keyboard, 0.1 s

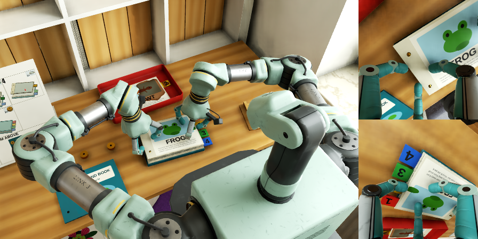R 37 939 721, -17 98 -6, -93 -18 -32, 46, tips 0 -31 135, 26 16 132, -26 15 132. L -113 940 670, 17 98 6, 93 -18 32, 46, tips 0 31 133, 27 -15 132, -27 -16 132. Base. Camera 977, 0 78 63, 100 0 0

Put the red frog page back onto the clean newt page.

R> a1 f1 s2 x15 L> a1 f1 s3 x2
